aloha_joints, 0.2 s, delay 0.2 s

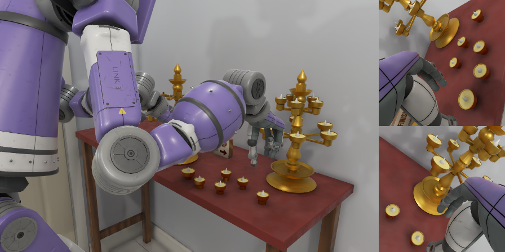R joints -8 22 42 129 39 -73 0, 308 -436 138, 5 -1 -100, 96 -27 5, 52, tips 15 13 124, 24 80 125, 6 80 125, -10 40 66. L joints 51 0 -79 105 -3 -81 23, 334 -183 102, 27 14 -95, -56 83 -4, 52, tips 15 -13 124, 24 -80 125, 6 -81 126, -10 -40 66. Torso joints 464. Base. Camera -406 -649 431, 82 49 -29, 51 -86 1
[0.885, 0.005, -1.376, 1.840, -0.053, -1.416, 0.402, 0.54, 0.015, -0.013, 0.124, 0.024, -0.080, 0.125, 0.006, -0.081, 0.126, -0.010, -0.040, 0.066, -0.136, 0.392, 0.735, 2.244, 0.681, -1.266, 0.003, 0.54, 0.015, 0.013, 0.124, 0.024, 0.080, 0.125, 0.006, 0.080, 0.125, -0.010, 0.040, 0.066, 0.464, 0.000, 0.000, 0.000]

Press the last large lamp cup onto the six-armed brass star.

[0.885, 0.007, -1.374, 1.841, -0.051, -1.412, 0.402, 0.54, 0.015, -0.013, 0.124, 0.024, -0.081, 0.125, 0.006, -0.081, 0.125, -0.010, -0.040, 0.066, -0.152, 0.313, 0.722, 2.160, 0.602, -1.155, -0.008, 0.54, 0.015, 0.014, 0.124, 0.024, 0.080, 0.125, 0.006, 0.080, 0.125, -0.010, 0.041, 0.065, 0.464, 0.000, 0.000, 0.000]
